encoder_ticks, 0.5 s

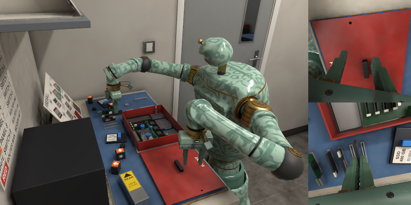R joints 115 32 -91 77 139 -120 86, 597 -198 109, 0 0 -100, -1 100 0, 4. L joints 108 66 -73 121 -128 137 76, 423 303 128, 0 0 -100, 94 -33 0, 44. Torso joints 225. Base. Camera 788 854 703, -32 -83 -46, -93 36 1
3354,2413,1012,2928,3632,688,3025,4,3277,2804,1222,3425,587,3609,2911,44,225,0,0,2048

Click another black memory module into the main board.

3386,2434,1002,3198,3653,746,3239,0,3280,2804,1223,3426,587,3612,2911,44,223,0,0,2048
